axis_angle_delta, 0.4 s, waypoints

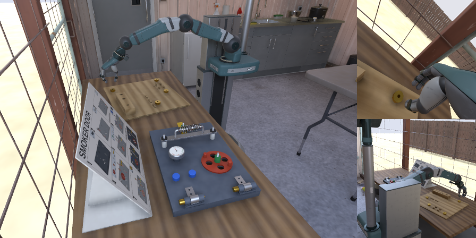R 11 -772 80, 0 0 -100, -8 -100 0, 36, tips 15 21 124, 24 72 125, 7 73 125. Base. Camera 1299 -804 581, -80 29 -53, 33 94 1

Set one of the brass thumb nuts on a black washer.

position: -0.2 0.0 0.0; gripper: 3.6; thumb: 0.0 0.1 0.0; index: 0.0 0.0 0.0; middle: 0.0 0.0 0.0
base: 1.0 0.0 0.0
